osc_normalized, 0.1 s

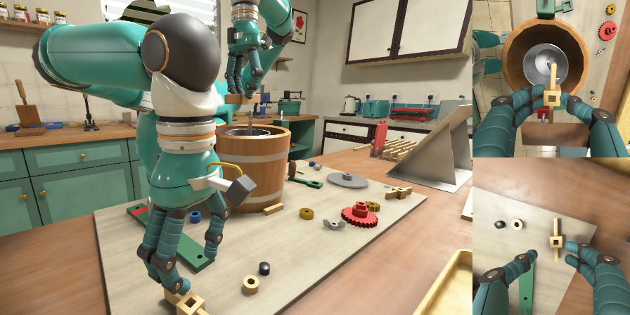R 623 -396 95, -1 0 -100, 20 -98 0, 42, tips 0 -30 146, 12 29 147, -12 29 147. L 436 -120 301, 0 -1 -100, 99 -16 0, 21, tips 0 21 145, 12 -17 146, -12 -17 147. Base. Camera 825 -518 296, -69 67 -28, 69 72 0

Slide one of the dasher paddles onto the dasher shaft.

[0.000, 0.000, 0.000, 0.000, 0.000, 0.000, 0.33, 0.000, 0.000, 0.000, 0.000, 0.000, 0.000, 0.000, 0.000, 0.000, 0.023, 0.026, -0.013, 0.006, 0.022, -0.001, 0.90, 0.000, 0.000, 0.000, 0.000, 0.000, 0.000, 0.000, 0.000, 0.000, 0.000, 0.000, 0.000]
